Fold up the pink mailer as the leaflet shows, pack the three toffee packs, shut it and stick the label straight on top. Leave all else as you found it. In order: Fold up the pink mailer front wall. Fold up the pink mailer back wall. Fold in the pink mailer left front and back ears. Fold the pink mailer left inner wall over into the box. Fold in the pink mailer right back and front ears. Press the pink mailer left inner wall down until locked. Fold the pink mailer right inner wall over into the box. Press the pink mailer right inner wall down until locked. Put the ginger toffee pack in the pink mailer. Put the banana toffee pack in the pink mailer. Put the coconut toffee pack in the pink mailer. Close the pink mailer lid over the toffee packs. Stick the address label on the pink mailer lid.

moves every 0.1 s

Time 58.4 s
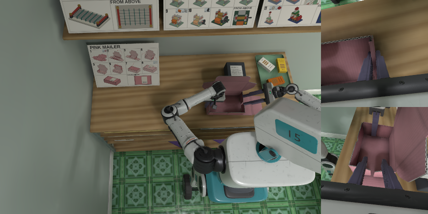C570 R625831384421562501501500600040e725774326 L572850381496600500400496501009e509784344

hold
R483499494499505499492
R465497487499511497483
R458495485500513497500
R460494486500513498475
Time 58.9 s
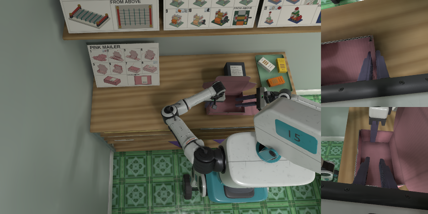C570 R610830378425565513516500599017e723772329 L572850381496600500400496501009e509784344

R461495485499512498500
R461495485499512498493
R461496486499512497500
R460495487499513497494
R460497490499513498500
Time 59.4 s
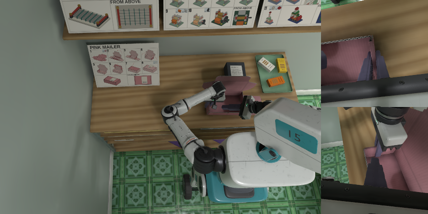C570 R588828370433568527538500593000e710780339 L572850381496600500400496501009e509784344

R460500493499512499500e454526519
R463506502500508499500
R468514510
R479517510
R492515505
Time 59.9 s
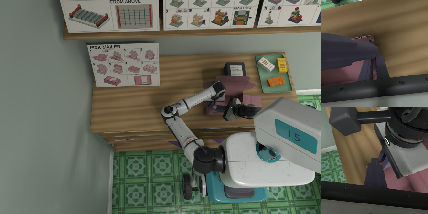C570 R572833372436570534547500588000e690790346 L572850381496600500400496501009e509784344

R500514501
R501513500 L497503499500499506510
R502513500 L498502500500499506504
L500502501500500505500
R502516500 L502501502500501504500
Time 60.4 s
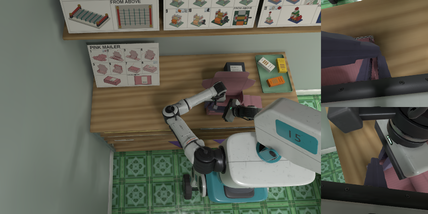C570 R572835372435568534546500589000e691792345 L572851381493600500400493501014e511784344

R502521500 L501500502500500503497
R502523500 L501500502500500501500
L501500502500500500507
hold
hold
